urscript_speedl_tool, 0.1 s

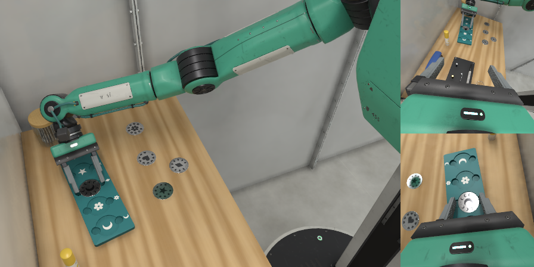R -279 824 586, 34 73 -59, -87 0 -50, 58. L -42 638 199, -40 53 75, 87 -5 50, 110. Camera 854, 1 73 68, 100 -2 0

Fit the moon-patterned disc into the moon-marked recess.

speedl(in_tool([-0.020, 0.000, 0.020, 0.00, 0.00, 0.00]), a=5) # right
rq_move(121) # right
speedl(in_tool([0.000, 0.000, 0.000, 0.00, 0.00, 0.00]), a=5) # left
rq_move(0) # left
